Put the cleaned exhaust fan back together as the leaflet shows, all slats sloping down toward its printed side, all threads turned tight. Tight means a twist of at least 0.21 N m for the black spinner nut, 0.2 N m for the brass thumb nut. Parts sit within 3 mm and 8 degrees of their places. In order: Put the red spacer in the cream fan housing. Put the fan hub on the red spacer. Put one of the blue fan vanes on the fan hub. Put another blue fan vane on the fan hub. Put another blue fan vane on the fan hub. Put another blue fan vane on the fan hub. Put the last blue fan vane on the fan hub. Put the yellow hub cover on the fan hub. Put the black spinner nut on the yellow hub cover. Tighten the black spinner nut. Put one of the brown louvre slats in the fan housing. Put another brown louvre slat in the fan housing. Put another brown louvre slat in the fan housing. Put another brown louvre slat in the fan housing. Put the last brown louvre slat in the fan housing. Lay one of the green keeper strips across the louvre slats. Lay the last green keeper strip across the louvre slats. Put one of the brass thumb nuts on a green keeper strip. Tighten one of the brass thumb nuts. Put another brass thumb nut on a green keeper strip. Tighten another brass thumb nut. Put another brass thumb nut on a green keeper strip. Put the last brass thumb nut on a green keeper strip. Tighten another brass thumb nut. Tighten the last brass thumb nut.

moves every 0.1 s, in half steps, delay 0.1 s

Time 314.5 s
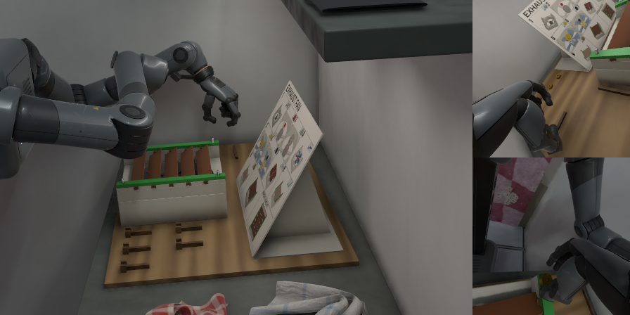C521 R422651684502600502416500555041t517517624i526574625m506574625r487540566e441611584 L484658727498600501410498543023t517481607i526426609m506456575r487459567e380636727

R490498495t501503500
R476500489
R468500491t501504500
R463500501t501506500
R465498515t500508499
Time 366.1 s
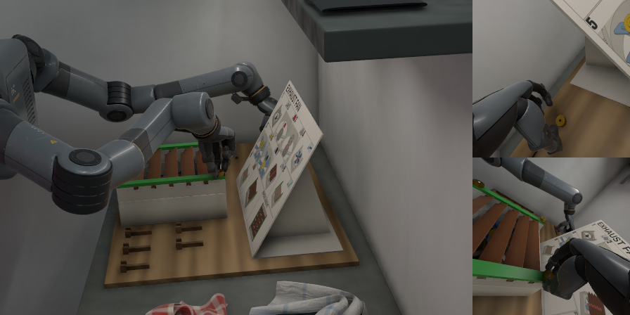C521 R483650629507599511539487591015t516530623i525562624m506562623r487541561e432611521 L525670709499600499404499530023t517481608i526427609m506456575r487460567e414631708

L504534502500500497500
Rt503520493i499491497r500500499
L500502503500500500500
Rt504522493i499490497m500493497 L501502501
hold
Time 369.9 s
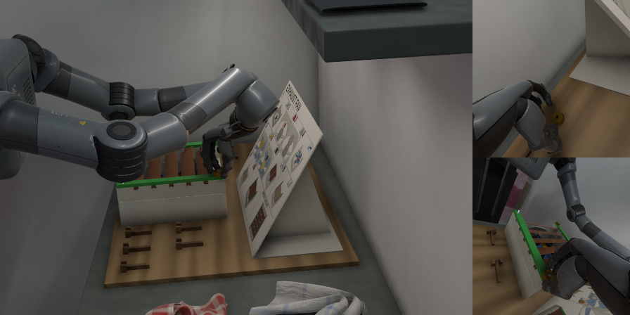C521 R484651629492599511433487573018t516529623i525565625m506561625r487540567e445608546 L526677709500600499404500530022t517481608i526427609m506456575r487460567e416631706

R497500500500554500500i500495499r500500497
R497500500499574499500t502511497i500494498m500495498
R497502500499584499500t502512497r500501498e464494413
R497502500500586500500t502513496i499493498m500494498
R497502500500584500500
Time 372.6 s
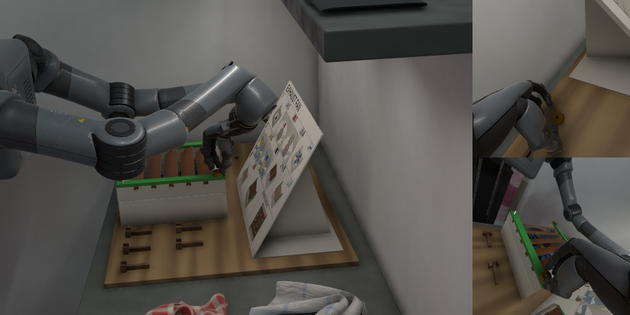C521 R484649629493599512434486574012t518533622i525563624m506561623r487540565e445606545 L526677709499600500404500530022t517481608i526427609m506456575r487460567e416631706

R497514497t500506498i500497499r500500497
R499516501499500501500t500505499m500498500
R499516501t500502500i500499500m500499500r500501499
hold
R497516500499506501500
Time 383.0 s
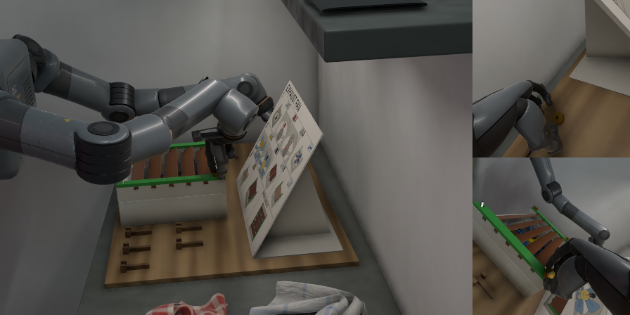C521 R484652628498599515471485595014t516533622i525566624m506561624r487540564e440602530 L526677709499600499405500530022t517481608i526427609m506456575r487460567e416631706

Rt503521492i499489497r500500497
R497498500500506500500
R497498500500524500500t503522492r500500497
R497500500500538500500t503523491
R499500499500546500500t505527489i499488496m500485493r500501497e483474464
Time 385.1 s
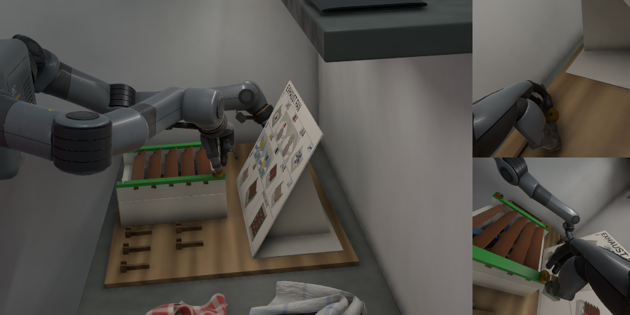C521 R483646626505599513517486597022t510528622i525567624m506567625r487542558e434593518 L526682709500600499405500530016t517476608i526431609m506456575r487460567e416632704

R454504420493458501500t504495501i500503500r500499506 Li499505500
R448516410492452500500t503498501i500499500r500499505 Lt500498500i500505500
R445520407490450501500e464490463 Lt500497500i499505500
R445520407489450499500r500500502 Lt500496500i499505500
R446520411490450498500t501500500i500500501 Lt500499499i500501499
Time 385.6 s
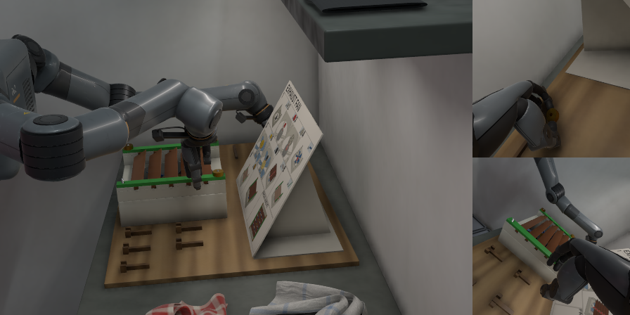C521 R471647605501600507480493598038t516520624i526574624m506574624r487540566e425590508 L526682709500600499405500530011t517474608i525437609m506456575r487460567e417632704

R450520418492456500500 Lt501497498i500503497m500500498r500500498
R462516437493466501500 Lt501495498i500505497m500500497r500500497
R475512458494476500500
R488506478 Lt501495499i500506498m500500497r500500497
Li500507498m500500497r500500497
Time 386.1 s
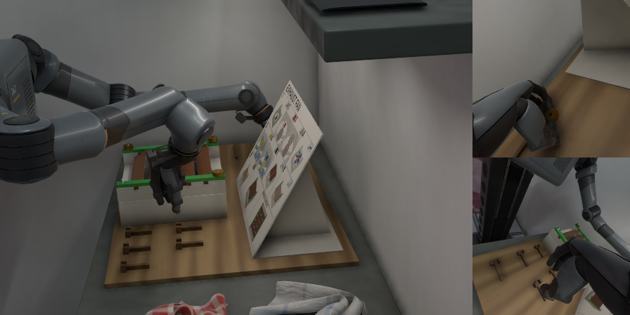C521 R459651585502600501447500585038t517520624i526574625m506574624r487540567e417588501 L526682709500600499405500530009t517472607i525438608m506456572r487460564e416632704

Lm500500497
Lt501495498m500500497r500500497
L499500501
R500492500e501488501 L499494501m500500497r500500497e500492500
R500480500e501476501 L500482500e501480499
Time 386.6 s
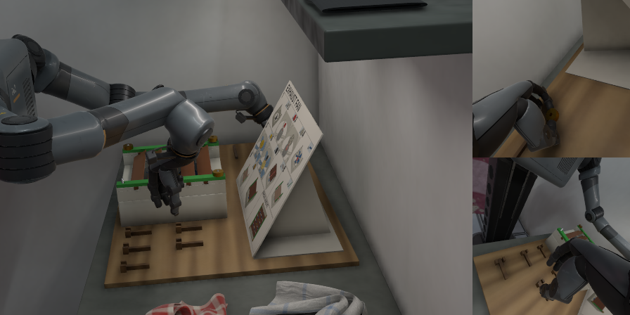C521 R459651585502600501446501584038t517520624i526574625m506574624r487540567e416587501 L526682709499600499404500530008t517472607i525438609m506456568r487460560e416631704

R499468501e500466500 L501466499m500500497r500499498e501466499
R499458501e500460500 L500456500e500460500
R500450500e500456500 L500448500e500458503
R500450500e499458499 L500450500m500499498r500499499e500460503
R500460500e500462500 L500460500e500462500
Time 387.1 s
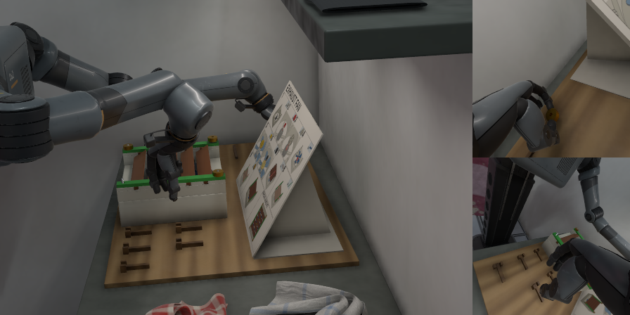C521 R459641585502600501446501584038t517520624i526574625m506574624r487540567e416579501 L526673709500600500404500530008t517472607i525438609m506456565r487459557e416623705

R499464499e500462500 L500462500e500462500
R500462500e500462500 L499460499e500462500
R500458500e500460500 L500458500e500460500
R500462500e500460500 L499462501e500460500
R500462500e500460500 L499462501e500460500
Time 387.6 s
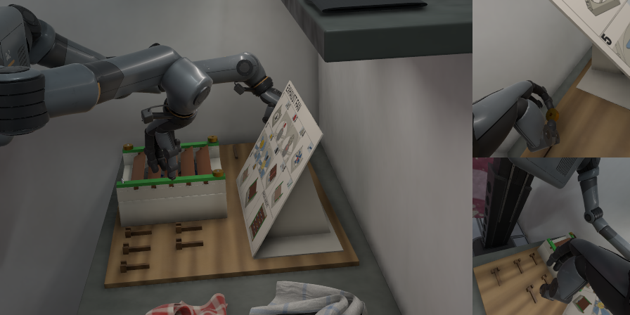C521 R459630585502600501446501584038t517520624i526574625m506574624r487540567e416568501 L526661709500600499404500530009t517472607i525438609m506455563r487458557e416613705

R500462500e500462500 L500462500e500460500
R500458500e500460500 L501458499e500460500
R499460499e500462500 L500460500e500462500
R499464499e500462500 L499462499e500462500
R499464501e500462500 L497462500e500460500
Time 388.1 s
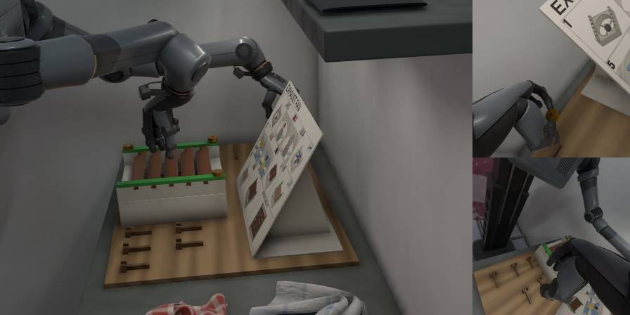C521 R459619585502600501446501584038t517520624i526574625m506574624r487540567e416557501 L527651709500600500404500530009t517472607i525438609m506455563r487458557e416602705

R499458501e500458500 L500458500e500458500
R500460500e500460500 L500460500e501458499
R500470500e501462501 L500470500e502460496
R500484500e501476501 L500484500e500472497
hold
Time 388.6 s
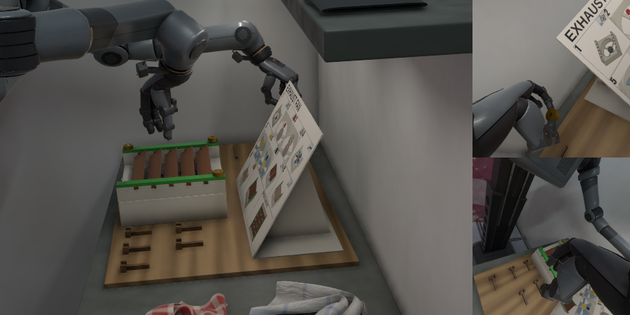C521 R459609585502600501446501584038t517520624i526574625m506574624r487540567e416546501 L526641709500600499404500530009t517472607i525438609m506455563r487458557e416591704

hold
R500498500
hold
hold
L472498493500512500500
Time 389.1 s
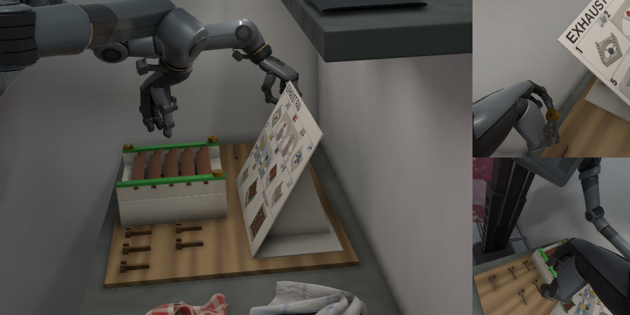C521 R459609585502600501446501584038t517520624i526574625m506574624r487540567e416545501 L526640709500600499404500530009t517472607i525438609m506455563r487458557e416589704

L443498485500524500500
L416500471500534500500
L399498454500544500500
L392498438501550501500
L397500426500550503500
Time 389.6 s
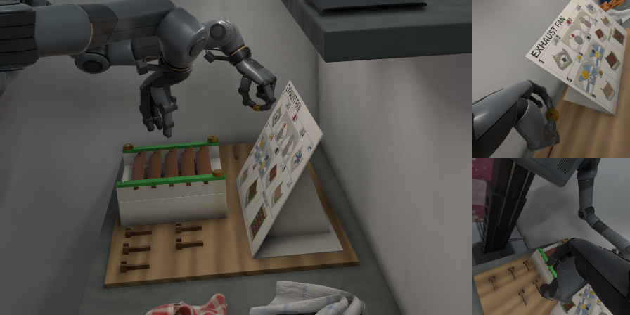C521 R459609585502600501446501584038t517520624i526574625m506574624r487540567e416545501 L507640701500600501417500556009t517472607i525438609m506455563r487458557e402598711

L403500415499550501500
L405500411499550501500
L407500409500550503500i499507496r500499500
L405500408498552504500
L407500406497552503500
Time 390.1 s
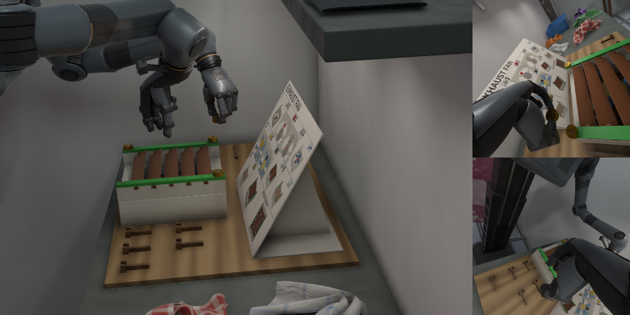C521 R459609585502600501446501584038t517520624i526574625m506574624r487540567e416545501 L481640678500600501451499587009t517472607i525438609m506455563r486457556e386603715

L409500409499550501500
L409498409500550503500
L411498411500546503500
L412498412499534501500
L416500414499520501500
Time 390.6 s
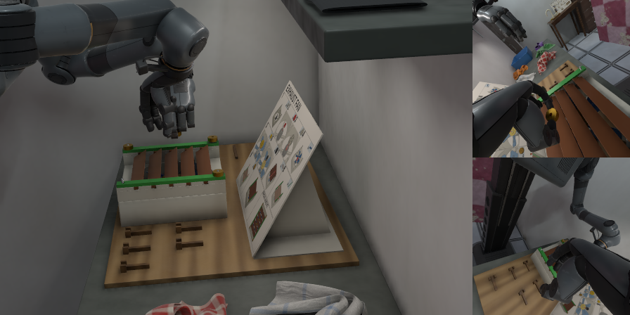C521 R459609585502600501446501584038t517520624i526574625m506574624r487540567e416545501 L454640652500600501495499600009t517472607i525438609m506455563r486457557e378606715

L421504413
L421512410e467526473
L424530410
L433544420
L449544438
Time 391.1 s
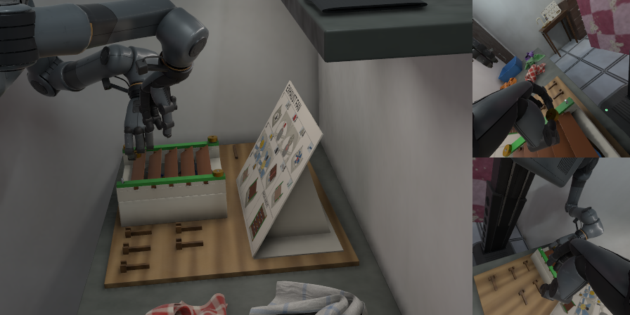C521 R459609585502600501446501584038t517520624i526574625m506574624r487540567e416545501 L435644631499600501498499600009t517472607i525438609m506455563r486457557e371611710

L468536459
L482522481
hold
hold
L501498501500502500500
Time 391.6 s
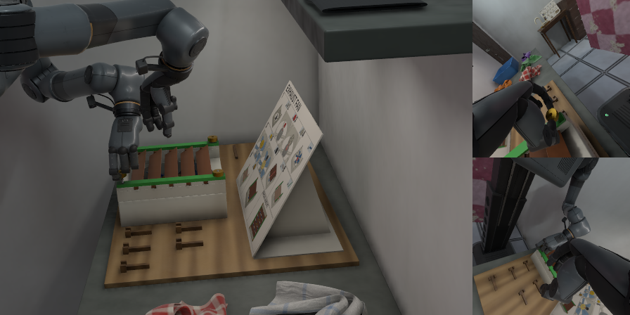C521 R459609585502600501446501584038t517520624i526574625m506574624r487540567e416545501 L429651623499600501498499600009t517472607i525438609m506455563r486457557e367614706

hold
hold
L500500500
hold
hold
hold
hold
L499498499
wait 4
L503502500497500500500
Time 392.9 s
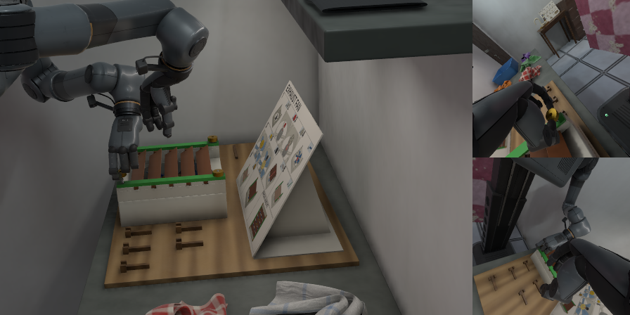C521 R459609585502600501446501584038t517520624i526574625m506574624r487540567e416545501 L429651623499600501499499600009t517472607i525438609m506455563r486457557e367614706

hold
L500502500
L500504500
L500506500
L500508500
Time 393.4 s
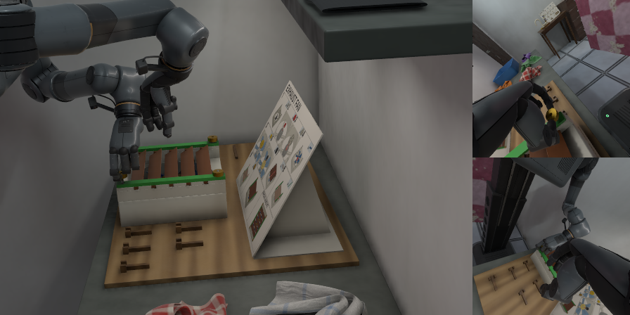C521 R459609585502600501446501584038t517520624i526574625m506574624r487540567e416545501 L429652623499600500499500600009t517472607i525438609m506455563r486457557e367614706

L499508501
L499508501
L500508500
L500506500
hold
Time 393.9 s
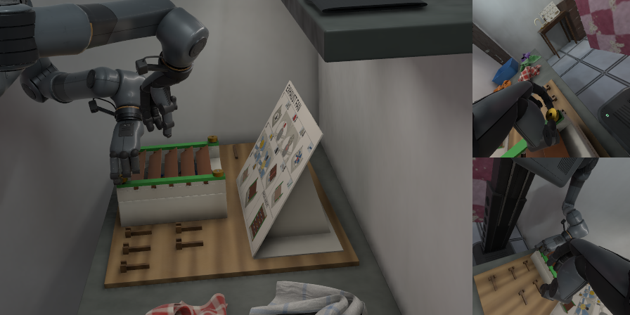C521 R459609585502600501446501584038t517520624i526574625m506574624r487540567e416545501 L429654623499600500499500600009t517472607i525438609m506455563r486457557e367614706

hold
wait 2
Lt501498499i500504498
Lt501500500i500501500
Lt500501500i500499500
Lt500502500i500499500
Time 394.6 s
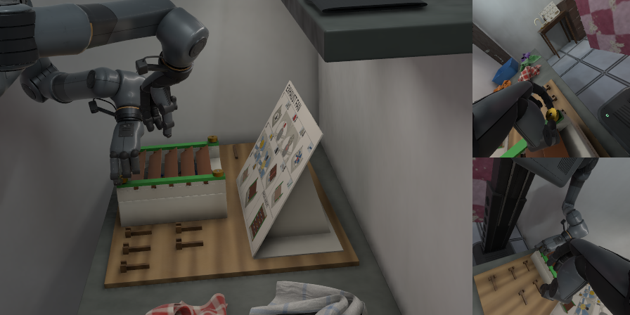C521 R459609585502600501446501584038t517520624i526574625m506574624r487540567e416545501 L429654623499600500499500600010t517472608i525437610m506455563r486457557e367614706

Lt500503499i500498499
Lt500503500i500497500
Lt500508500i501490499m500501504r500501504
Lt500509502i501489500m500502507r500501505
Lt501506500m500502508r500501505
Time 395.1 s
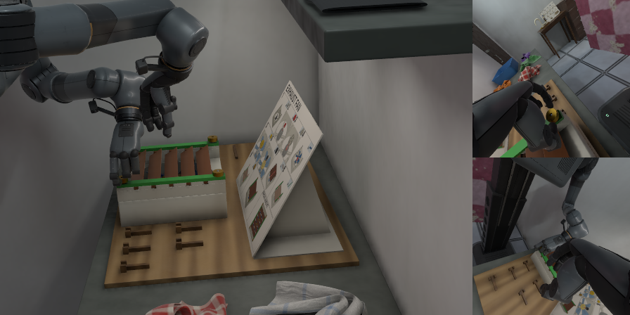C521 R459609585502600501446501584038t517520624i526574625m506574624r487540567e416545501 L429654623499600500499500600020t517479608i526430609m506456565r487458559e367614706

Lm500500506r500501505
Lm500499505r500501505
Lr500501504
hold
Lm500500501
